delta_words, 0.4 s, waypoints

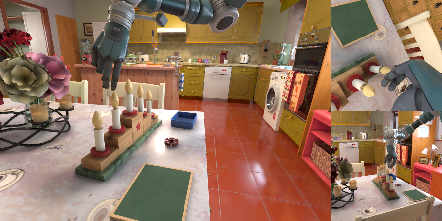R -146 65 487, -30 88 37, 0 38 -92, 42, tips 15 18 125, 24 75 125, 6 76 125, -10 40 66, -22 39 60. Base. Camera 297, 1 30 95, 100 -2 0

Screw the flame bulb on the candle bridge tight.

R left 2 down 2 away 1 tipnear 2 ccw 22 tipright 14t500500500i500500500m500500500r500500500l500500500 B500500500
